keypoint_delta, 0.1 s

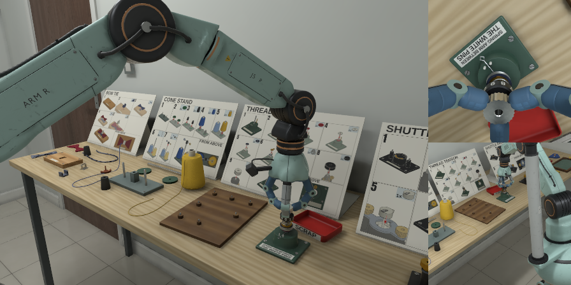R 163 368 666, 0 100 0, 30 0 95, 22, tips 0 -20 132, 16 9 132, -16 9 131. Camera 459, -1 28 96, 100 2 0

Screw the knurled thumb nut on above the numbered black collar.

R501501501493500520507500477t500504498i494497497m505497497
